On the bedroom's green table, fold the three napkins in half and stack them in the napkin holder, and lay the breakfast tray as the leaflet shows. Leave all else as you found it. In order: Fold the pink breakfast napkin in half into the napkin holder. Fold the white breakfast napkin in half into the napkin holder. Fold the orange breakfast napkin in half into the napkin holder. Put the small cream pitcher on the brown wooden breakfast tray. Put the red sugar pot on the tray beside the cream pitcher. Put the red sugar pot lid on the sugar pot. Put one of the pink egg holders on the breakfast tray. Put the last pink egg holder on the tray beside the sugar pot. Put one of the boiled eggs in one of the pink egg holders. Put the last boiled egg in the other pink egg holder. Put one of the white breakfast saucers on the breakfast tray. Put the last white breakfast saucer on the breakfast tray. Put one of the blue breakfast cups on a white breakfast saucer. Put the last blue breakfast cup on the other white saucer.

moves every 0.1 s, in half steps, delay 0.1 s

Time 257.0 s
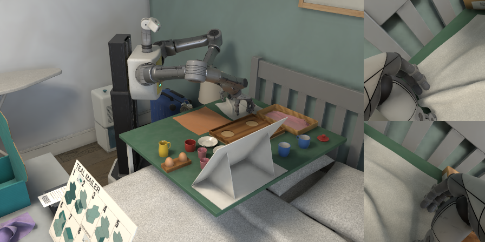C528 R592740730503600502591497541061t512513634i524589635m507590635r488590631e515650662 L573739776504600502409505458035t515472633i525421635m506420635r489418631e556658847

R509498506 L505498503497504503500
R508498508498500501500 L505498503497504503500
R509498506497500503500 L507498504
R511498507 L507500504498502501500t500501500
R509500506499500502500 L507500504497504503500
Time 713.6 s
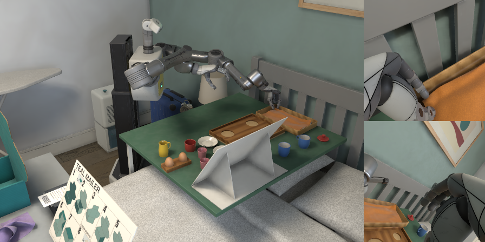C528 R552680699558581494581442490069t512508634i525594636m507593635r489594631e448646637 L642737737514594469411499455008t516467634i517433635m507453580r489457572e556684812

L497504503
L497504503
L497504503
hold
hold
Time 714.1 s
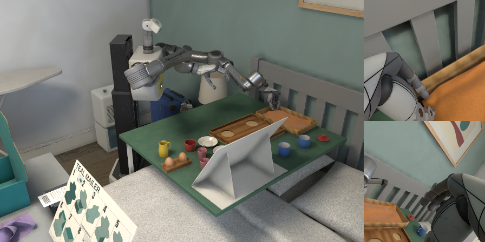C528 R552680699558581494581442490069t512508634i525594636m507593635r489594631e448646637 L642739737514594469411499455007t516467634i517433635m507453580r489457572e556684812

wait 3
Lt500497500i500502500
Li500504499r500500499
Lt500492498i501509497m500500497r500500497
Lt500492498i501508498
Lt500493498m500500496r500500497
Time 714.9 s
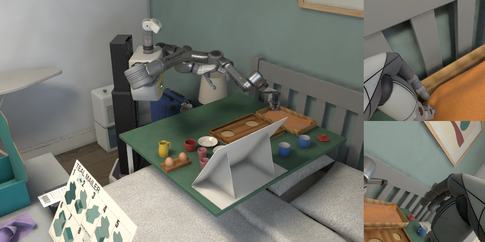C528 R552680699558581494581442490069t512508634i525594636m507593635r489594631e448646637 L642739737514594469411499455000t517461633i518440633m507453579r489457570e556685812

Lt500496499i501503499m500500497r500500497
Lt500497499i501503499m500500497r500500497
Lt500496499i501504499m500500497r500500497
Lt500496499m500500497r500499497
Lt500495499i500504499m500500497r500499497
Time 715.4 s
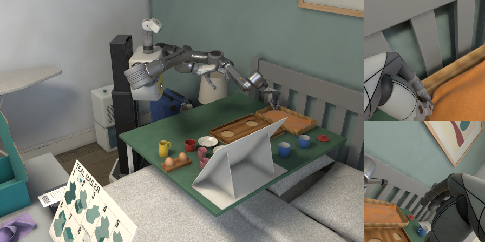C528 R552680699558581494581442490069t512508634i525594636m507593635r489594631e448646637 L642739737514594469411499455000t517457632i519443633m507453574r489457565e556684812

Lt500495498i500505498m500500497r500499497
Lt500494498i501506498m500500497
Lt500494498m500500497r500499498
Lt500493498i501506498m500499498
Lt500493498i501507497m500499498r500498499
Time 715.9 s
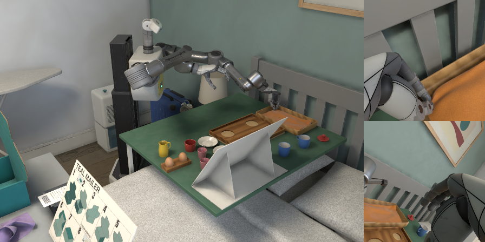C528 R552680699558581494581442490069t512508634i525594636m507593635r489594631e448646637 L642739737514594469411499455000t518456632i519444634m507452569r489455561e556684812

Lt500492498i501508497
Lt500492498
Lt500492497i501508497
Lt500491497i501508497
Lt500491496i501509496
L498496501501498498500t501490496i502510496
L498494501504498493500t501490496i502511496
